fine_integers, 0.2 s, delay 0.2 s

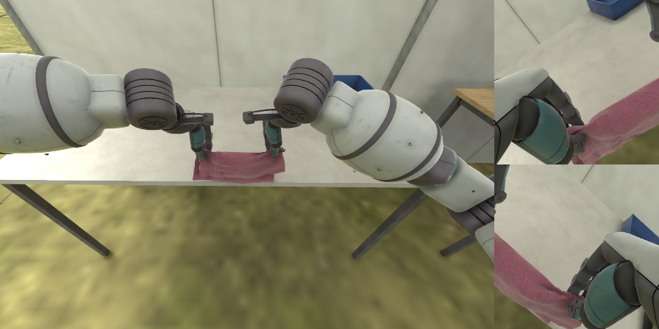R 667 -77 153, -4 -6 -100, 99 12 -5, 3, tips 21 47 152, 30 71 155, 5 71 154. L 665 127 142, -4 -6 -100, -100 9 3, 4, tips 23 -50 151, 29 -74 154, 5 -75 154. Base. Head 0 46. Camera 231 0 543, 70 0 -72, 0 -100 0
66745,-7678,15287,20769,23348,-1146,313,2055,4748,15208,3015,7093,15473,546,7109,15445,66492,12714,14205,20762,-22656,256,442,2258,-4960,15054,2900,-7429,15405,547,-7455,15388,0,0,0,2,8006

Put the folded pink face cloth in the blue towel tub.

67408,-7675,10587,20805,23758,-1518,0,2411,6903,14400,2931,5530,14850,626,6281,15073,66500,12677,9397,20724,-22419,84,0,2404,-6542,14452,2928,-6102,14962,598,-6739,15071,10,1,1,19,8006
